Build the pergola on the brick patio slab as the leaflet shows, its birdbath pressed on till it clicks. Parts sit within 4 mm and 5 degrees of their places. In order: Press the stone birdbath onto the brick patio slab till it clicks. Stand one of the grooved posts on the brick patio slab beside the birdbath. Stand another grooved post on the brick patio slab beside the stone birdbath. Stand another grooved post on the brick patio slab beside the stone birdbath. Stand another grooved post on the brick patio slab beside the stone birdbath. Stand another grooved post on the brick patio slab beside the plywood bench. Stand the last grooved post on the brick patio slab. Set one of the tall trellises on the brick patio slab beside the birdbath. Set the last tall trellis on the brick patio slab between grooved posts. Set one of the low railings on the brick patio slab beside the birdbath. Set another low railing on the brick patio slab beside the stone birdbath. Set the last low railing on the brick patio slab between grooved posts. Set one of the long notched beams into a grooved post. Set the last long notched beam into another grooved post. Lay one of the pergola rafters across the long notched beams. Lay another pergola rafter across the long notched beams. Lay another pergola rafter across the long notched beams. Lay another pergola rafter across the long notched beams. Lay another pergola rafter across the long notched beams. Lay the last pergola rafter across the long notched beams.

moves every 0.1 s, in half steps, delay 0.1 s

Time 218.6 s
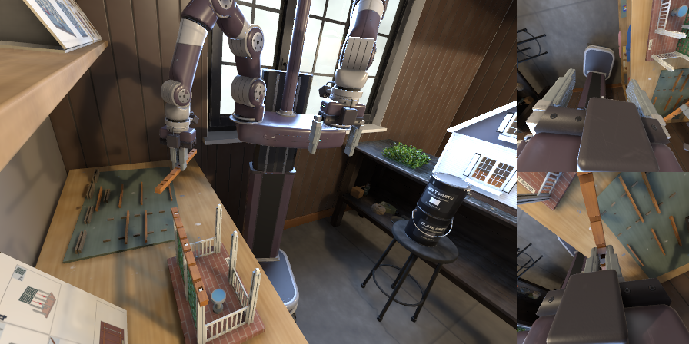C528 R449591417500600501400499507014e469471441 L555554393501600500401501486094e575464450

R580506414496476498500
R580508414496474498500
R580508414496474498500
R579510416499474497500
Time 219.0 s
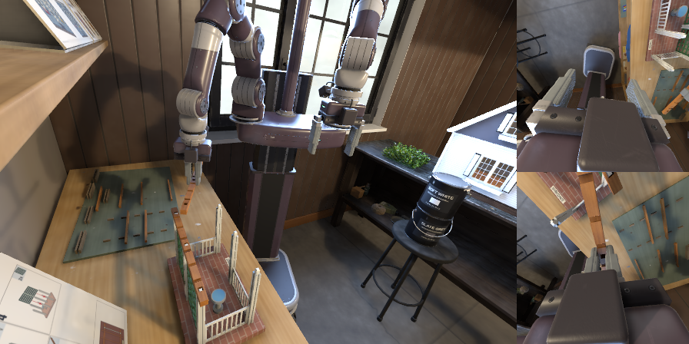C528 R464593399499600501401499490014e477474430 L555554393501600500401501486094e575464450

R579512416499474497500
R580510414499474497500
R577510415498476499500
R576510417496476498500
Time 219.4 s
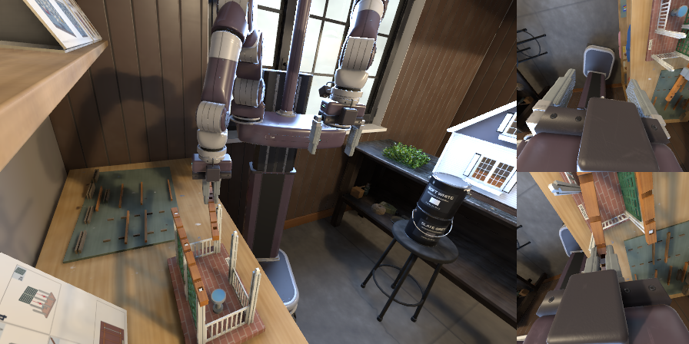C528 R480596382500600502404500472014e486480420 L555554393501600500401501486094e575464450

R575510420496476498500
R562508434498480499500
R547506451498484499500
R527502475
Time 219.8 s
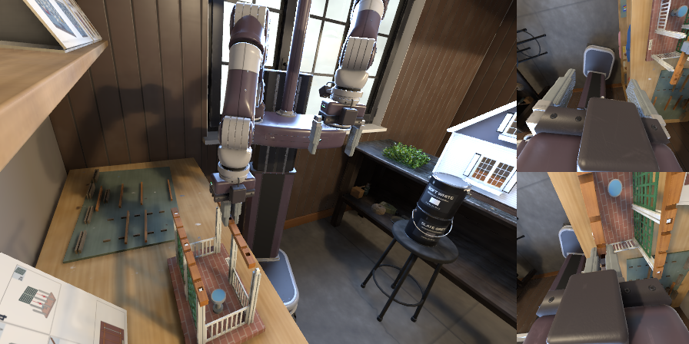C528 R495599364500600502410500455014e496489410 L555554393501600500401501486094e575463450

R511498492
hold
hold
hold
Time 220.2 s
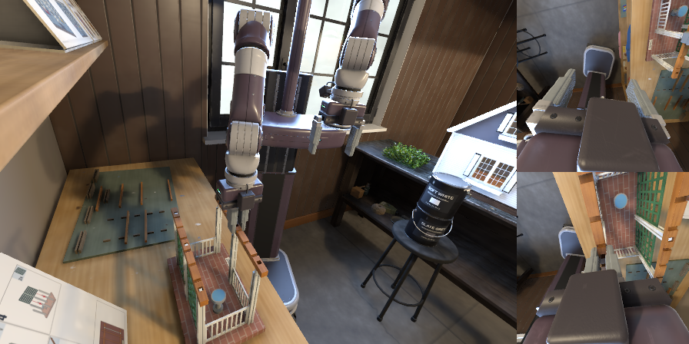C528 R497599362500600501412500453014e496490410 L555554393501600500401501486094e575463450

hold
R501504503500498500500
R498508504
R497512505
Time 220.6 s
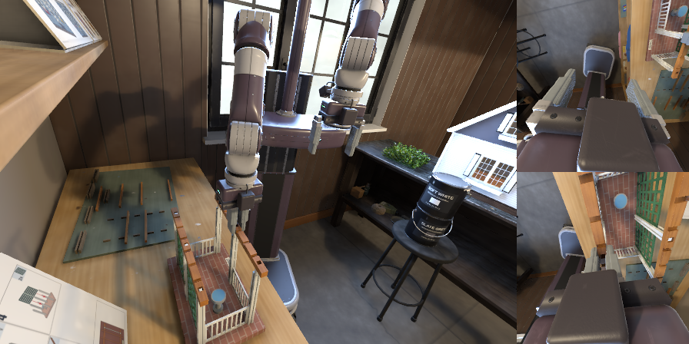C528 R497600362500600501412501453014e496491409 L555554393501600500401501486094e575463450

R500516504
R501518503500500500500
R502516501
R502510501
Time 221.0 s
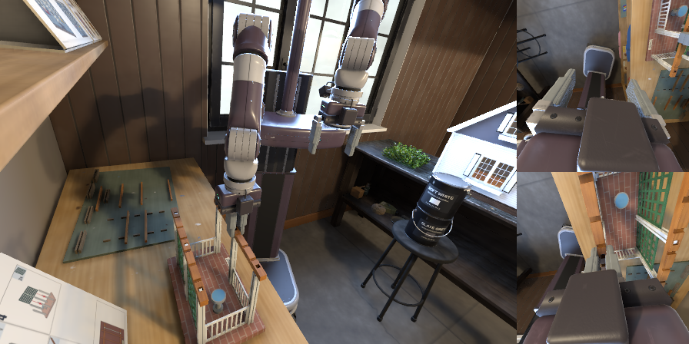C528 R497603363500600501412501453014e496493408 L555554393501600500401501486094e575463450

R501502503
hold
hold
R501500503500500500512
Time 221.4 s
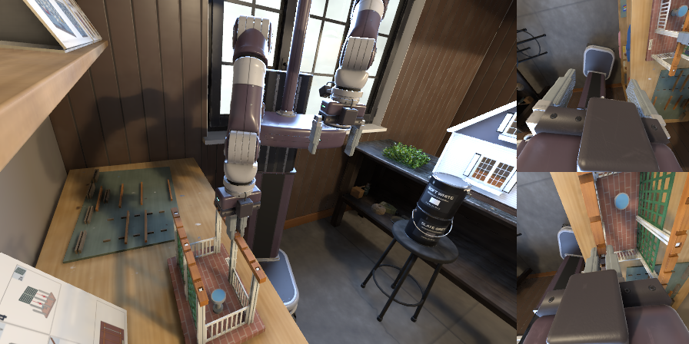C528 R497604362500600501412501453014e496493408 L555554393501600500401501486094e575463450

hold
hold
hold
R501494503
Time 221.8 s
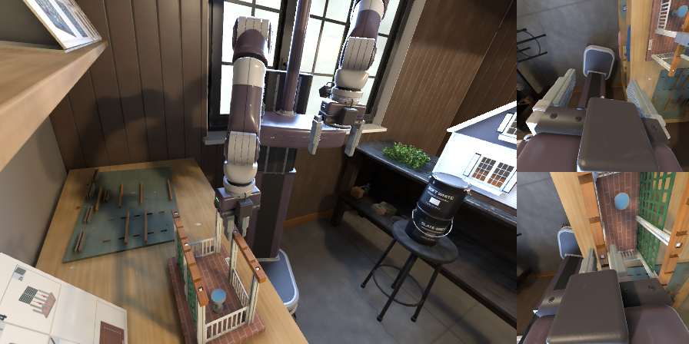C528 R497604362500600501412501453026e496494408 L555554393501600500401501486094e575464450

R500472504
R491452509
R463456527
R432474546500502500503
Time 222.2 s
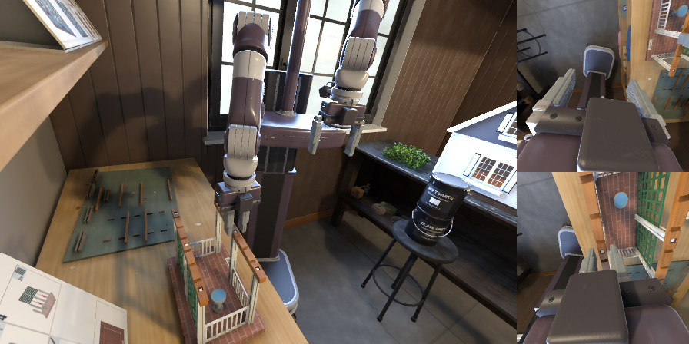C528 R495598363500600501412501453026e494488411 L555554393501600500401501486094e575463450

R413490559
R404496563502502501500
R402498564502504501500
R402500564
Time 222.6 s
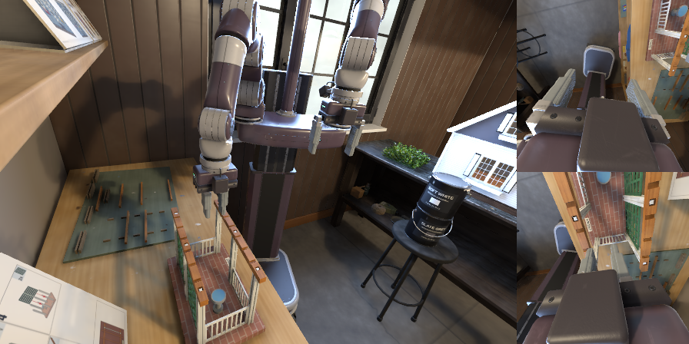C528 R480596373501600500411501454029e486484416 L555554393501600500401501486094e575463450

R403500565
R403500565501502503500
R403504565
R404514563501504503500
